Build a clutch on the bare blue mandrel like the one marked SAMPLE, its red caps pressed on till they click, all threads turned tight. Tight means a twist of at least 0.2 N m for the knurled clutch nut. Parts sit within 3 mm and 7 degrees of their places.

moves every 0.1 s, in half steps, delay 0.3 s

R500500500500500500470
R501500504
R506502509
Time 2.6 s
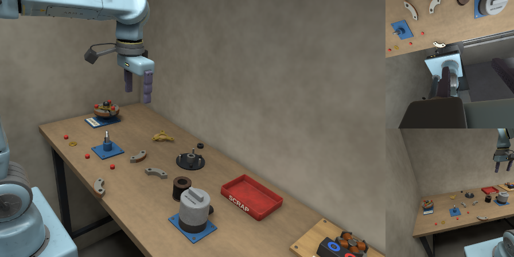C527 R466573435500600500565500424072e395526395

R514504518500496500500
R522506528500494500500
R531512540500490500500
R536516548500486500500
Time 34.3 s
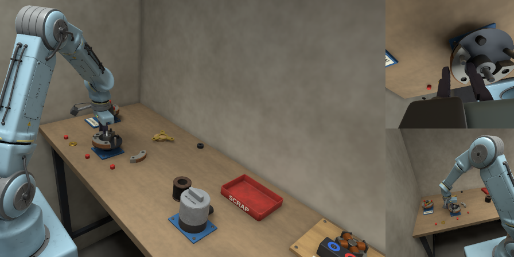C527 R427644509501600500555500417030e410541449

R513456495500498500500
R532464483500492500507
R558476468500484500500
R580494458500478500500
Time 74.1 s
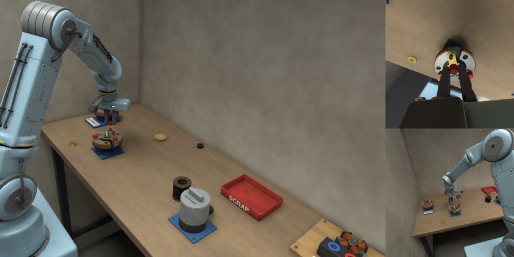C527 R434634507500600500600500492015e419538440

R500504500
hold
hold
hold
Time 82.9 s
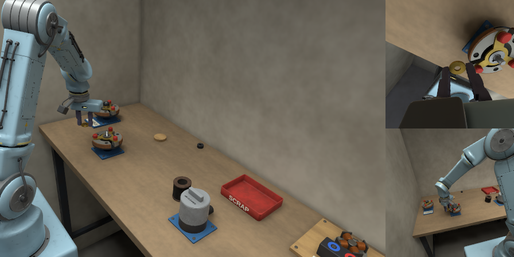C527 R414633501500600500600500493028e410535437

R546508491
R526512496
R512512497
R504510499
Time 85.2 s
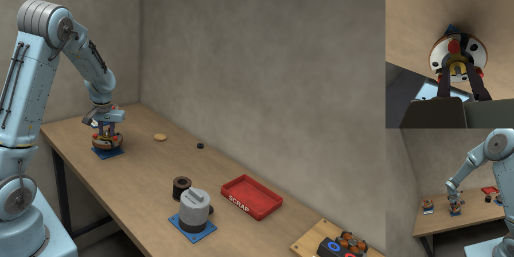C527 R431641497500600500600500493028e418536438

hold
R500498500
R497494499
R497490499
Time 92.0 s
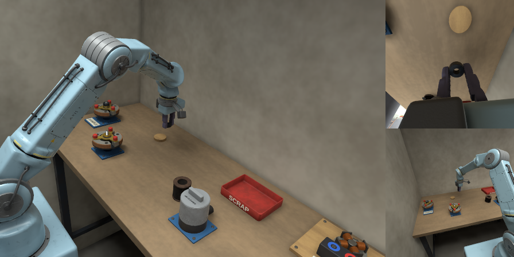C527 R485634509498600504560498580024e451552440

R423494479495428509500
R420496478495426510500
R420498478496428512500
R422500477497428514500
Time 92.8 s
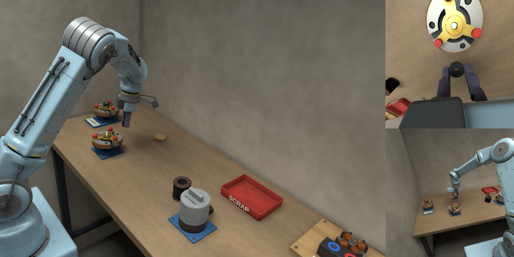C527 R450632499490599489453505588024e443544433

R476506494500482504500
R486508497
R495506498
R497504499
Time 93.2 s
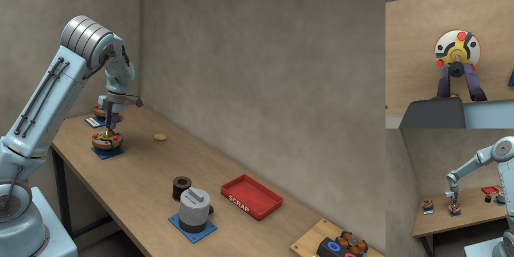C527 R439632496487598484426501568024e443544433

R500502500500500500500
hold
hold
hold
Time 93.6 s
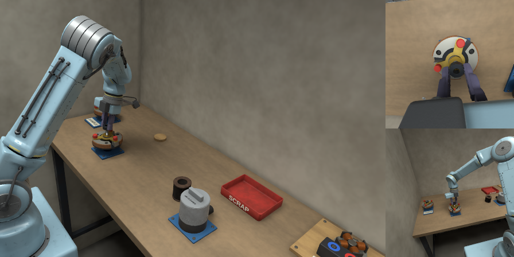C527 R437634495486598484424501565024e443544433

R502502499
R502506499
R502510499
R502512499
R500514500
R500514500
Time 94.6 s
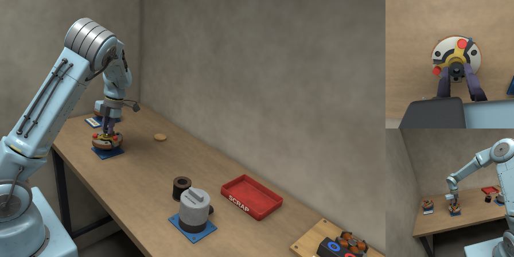C527 R437637495486598483424501565024e444545434

R499500496500528500500
R494498496500558500500
R491498495501584497500
R490498495501598497500
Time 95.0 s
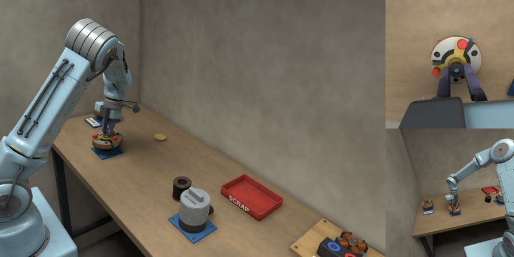C527 R437638495486598484426500567024e444545435

R488500496502602493500
R488500498500598489500
R489500500497592488500
R490500502496592491500
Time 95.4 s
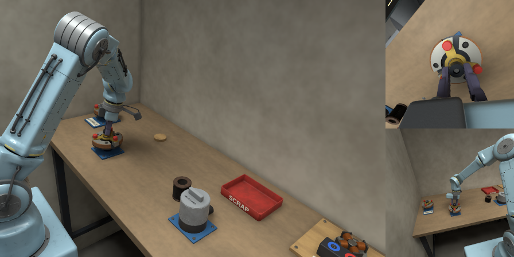C527 R436638494481598497483500599024e440541431

R491500504494592491500
R491500506493590492500
R492500507491590493500
R495500509489592494500
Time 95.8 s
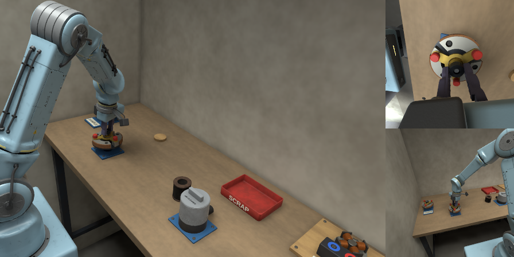C527 R433638495489599507552500585024e429536429

R495500510489594494500
R497500510490586497500
R499500509493574498500
R500500506496550500500
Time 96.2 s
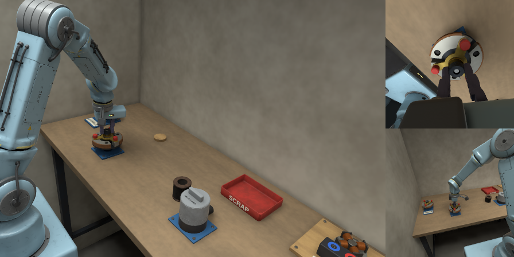C527 R432638496498600504595500532024e420535433

R500500504498522501500
R501500502
hold
hold
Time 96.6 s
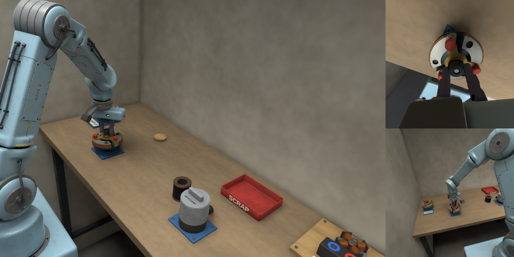C527 R432638498500600501599500486024e417535436

R501500502500516500500
R502500506500544500500
R504500509498572501500
R506500510498592501500
R508502510500604500500
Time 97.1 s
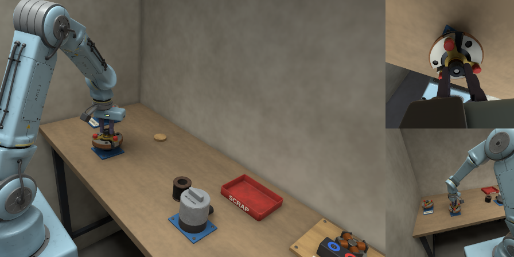C527 R432638498500600501598500480024e416535436

R510502509499606498500
R511502506499606498500
R512502504500606500500
R513502501500606500500
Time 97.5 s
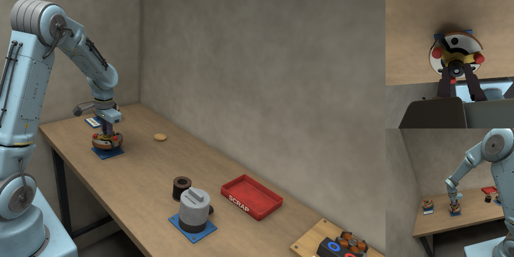C527 R433638500500600500565500424024e413536439

R512502497499606498500
R513502495500608500500
R512502493500606500500
R509502490499608498500
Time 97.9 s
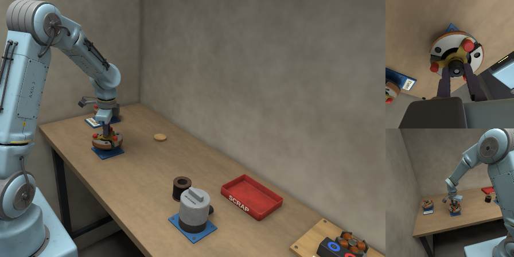C527 R435638500500600500491500400024e409537442

R508502488499606498500
R506502487500608500500
R503502486500606500500
R501502487498606501500
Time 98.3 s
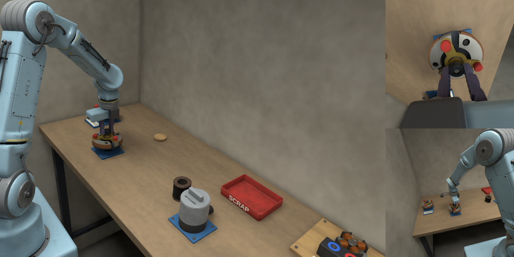C527 R437638499500600501421501439024e405537443

R499502486498608501500
R495502487499606498500
R493502488499606498500
R492502490498590501500e448514521
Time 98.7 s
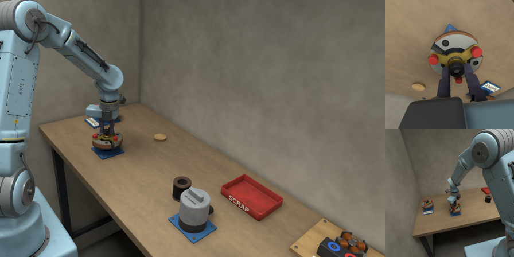C527 R438638497500600501401500516024e399538445

R494502491498566501500e430526534
R496502495497548499500e424536541
R497502497499530498500e445528530
R497502497500512500500
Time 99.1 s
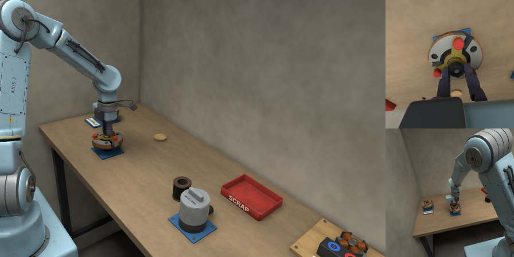C527 R437638495500600500440500580024e391539448

R499502498
hold
R499502498500498500510
R499502498500498500508
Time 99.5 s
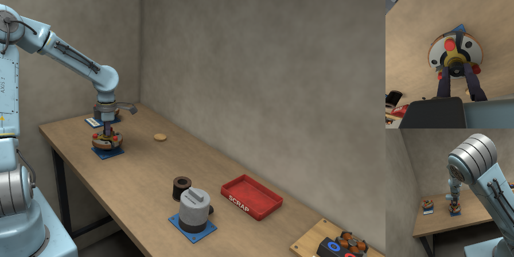C527 R436638495500600501462500592024e380544453

hold
hold
R500500500500498500500
R504498499500478500500e503500501
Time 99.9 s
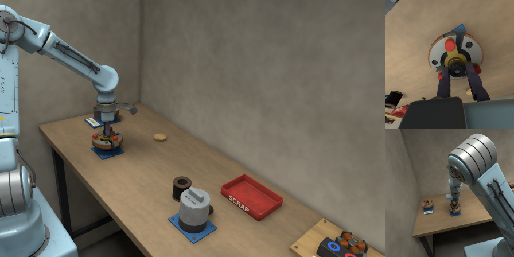C527 R436638494500600501462500592032e380544453

R508498499500450500500
R510500503500420500500
R510500509500396500500
R508500514498384501500
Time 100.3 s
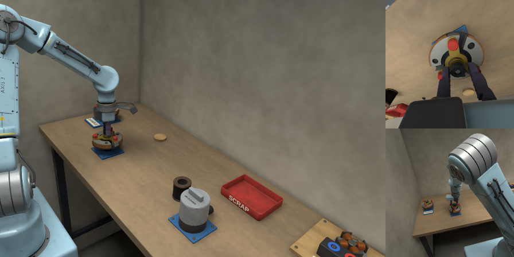C527 R437638494500600500451500587032e380544453

R506500515498384501500
R502500516501384502500
R500500515501384502500
R495498515500382500500
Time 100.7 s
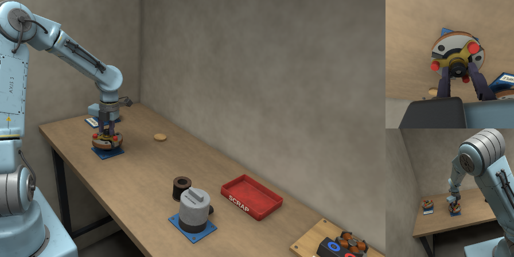C527 R439638496501600500403501526032e389541450

R490500513500384500500
R489500511500384500500
R488500509500384500500
R484500504500382500500
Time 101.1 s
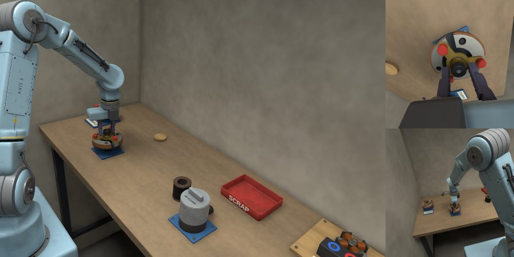C527 R438638500501600500419500441032e398539447

R484500502500382500500
R485500500498382501500
R485500495498382501500
R487500490501386502500
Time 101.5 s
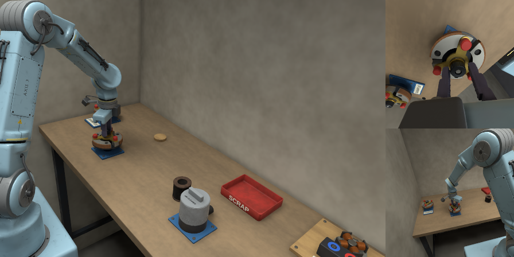C527 R435638501501600500494501400032e404537445

R489500489501390502500
R493500488500390500500
R495500487500392500500
R497500486500394500500
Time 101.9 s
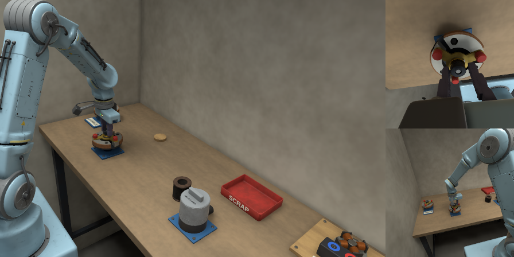C527 R432638500500600500574500433032e408536441

R499500487500394500500
R503498486500396500500
R506498487500398500500e511498485
R508500488501398502500e512498487
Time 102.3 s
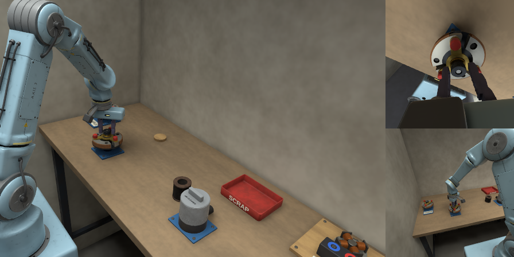C527 R431638497500600500600500509032e413535438

R510500492501398502500e519500488
R512500493500398500500
R513500495500398500500
R514500497500398500500
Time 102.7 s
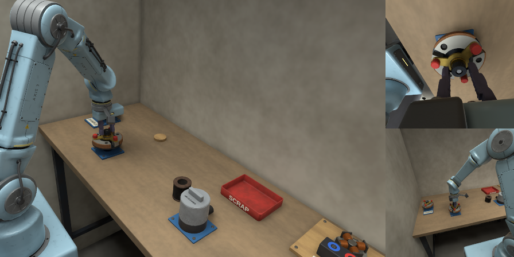C527 R432638494500600500564500577032e416535435

R515500500500398500500
R512500504501396502500
R511500506501400502500
R507500508500416500500
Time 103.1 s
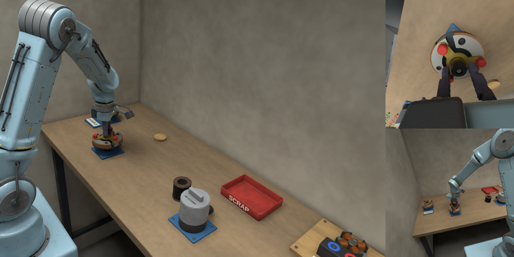C527 R435638493501600500492500600032e421535432

R504500509500436500468
R500500506500466500500
hold
hold
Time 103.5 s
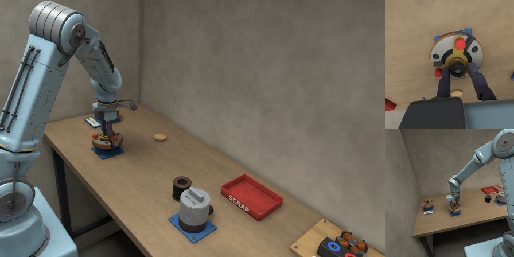C527 R437638495501600500430501572032e427537432

hold
hold
hold
hold
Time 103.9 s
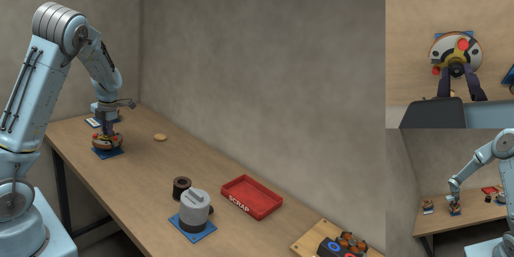C527 R437638495501600500424501565024e428537432

R499500496500528500500
R496502495500558500500
R493502494500582500500
R491502495500598500500
R490502495500604500500
R488502498500606500500
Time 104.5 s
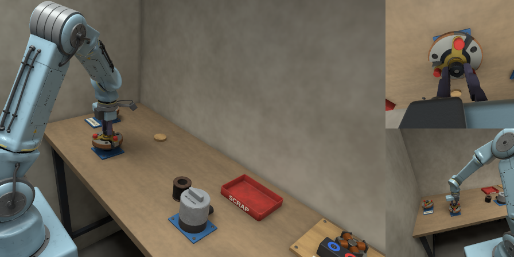C527 R437638495500600500440500580024e427537432

R489502500500608500500
R490502502500608500500
R491502504500608500500
R492502507500606500500
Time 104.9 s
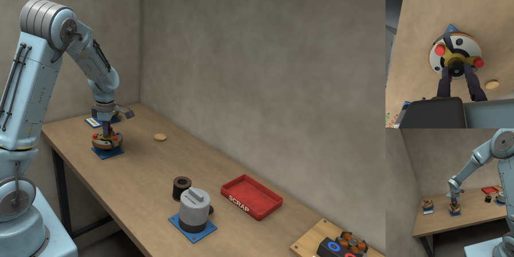C527 R435638494500600500512500599024e421535433

R495502509498606501500
R495502510498606501500
R497502510499608498500
R500502511499608498500
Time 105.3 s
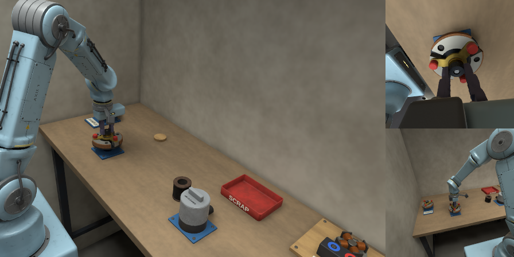C527 R433638496500600501581499559024e416535435

R502502510498608501500
R506502510498608501500e476504520
R507502508500610500500
R509502507500610500500
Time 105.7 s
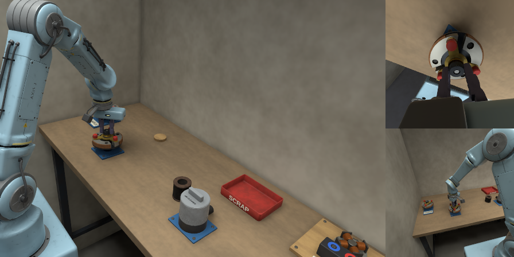C527 R432638498501600501598499482024e412535438

R511502506500612500500
R512502504500614500500
R513502501500614500500
R514502497500618500500
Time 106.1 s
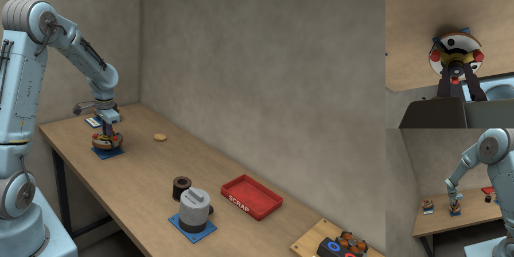C527 R433638500500600500553500415024e407536442

R513504495500620500500
R512504493500618500500
R511504489500616500500
R508504488500618500500
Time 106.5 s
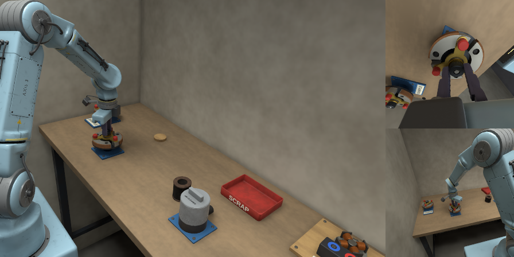C527 R436638500500600501469501405024e402538445

R506504487500616500500
R503504486497616499500
R501504487497618499500
R497504486500618500500e450516520
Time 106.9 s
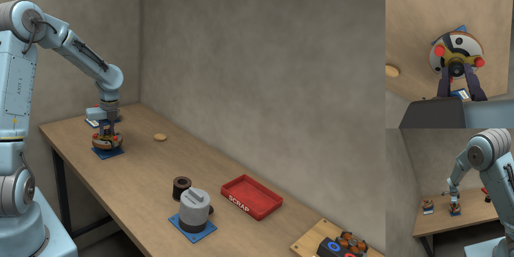C527 R438638498500600501406500465024e397539447

R496504489499616498500
R494504490499604498500e438530529
R495504493499582498500e429542539
R496504495499552498500e443540535
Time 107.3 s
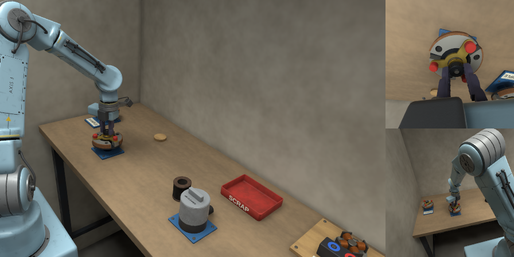C527 R438638496500600500414500551024e388541451

R499502498499522498500
hold
hold
R501502497500500500510
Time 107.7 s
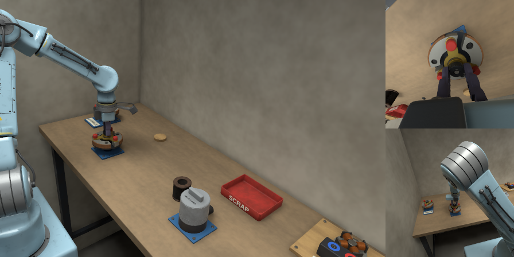C527 R436638495500600501460499592024e375548457

R501502497500500500507
R502502499
hold
R500500500500492500500e495506504
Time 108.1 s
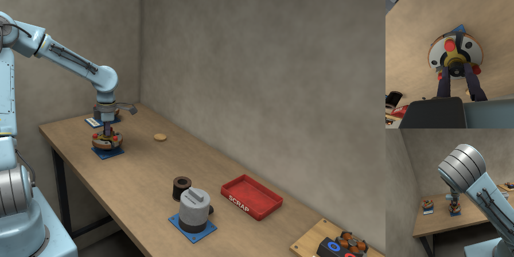C527 R436638494500600501462499592026e374549458

R504500499500468500500e498506505
R509500501498442501500
R512500504498412501500
R510500509500392500500
